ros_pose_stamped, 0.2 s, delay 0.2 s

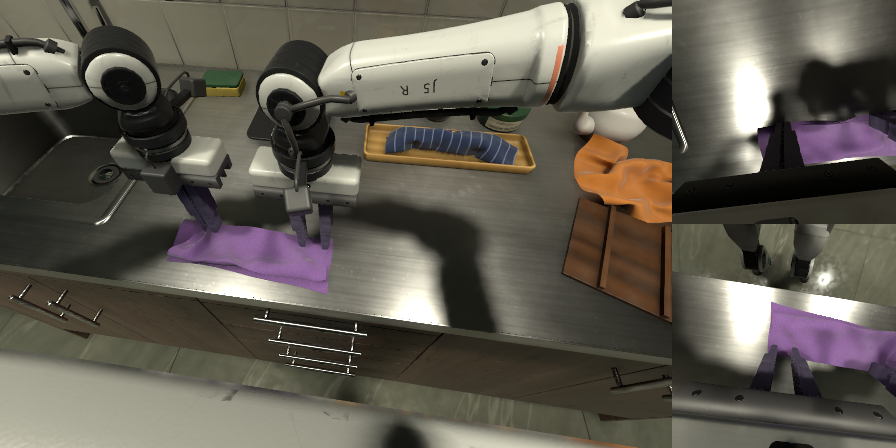R 396 80 926, 0 0 -100, 0 100 0, 26. L 404 258 925, -1 0 -100, 0 -100 0, 3. Base. Head 8 55. Camera 141 10 1340, 57 8 -82, 14 -99 0
right_pose: {position: {x: 0.3964, y: 0.0804, z: 0.9256}, orientation: {x: -0.002, y: -1.000, z: 0.002, w: 0.002}}
right_gripper: {position: 0.0258}
left_pose: {position: {x: 0.4037, y: 0.2580, z: 0.9250}, orientation: {x: 1.000, y: -0.001, z: -0.003, w: 0.002}}
left_gripper: {position: 0.0027}
base: {forward: 0.0000, left: 0.0000, turn_left: 0.000}
head: {pan: 0.137, tilt: 0.959}

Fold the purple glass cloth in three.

right_pose: {position: {x: 0.3962, y: 0.0678, z: 0.9235}, orientation: {x: -0.002, y: -1.000, z: 0.004, w: 0.002}}
right_gripper: {position: 0.0415}
left_pose: {position: {x: 0.4033, y: 0.2715, z: 0.9240}, orientation: {x: 1.000, y: -0.001, z: -0.002, w: 0.000}}
left_gripper: {position: 0.0418}
head: {pan: 0.135, tilt: 0.959}
